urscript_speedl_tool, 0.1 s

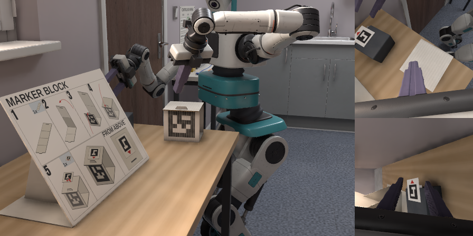R -272 321 1491, -48 53 -70, 29 85 44, 53. L 1 264 1353, -28 84 46, 86 1 51, 0. Base. Camera 1244, 0 26 97, 100 0 0

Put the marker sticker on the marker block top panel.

speedl(in_tool([0.005, 0.000, 0.003, -0.02, -0.02, 0.03]), a=5) # right
rq_move(156) # right
speedl(in_tool([0.000, 0.000, 0.000, 0.00, 0.00, 0.00]), a=5) # left
rq_move(255) # left
set_base([0.000, 0.000, 0.00])
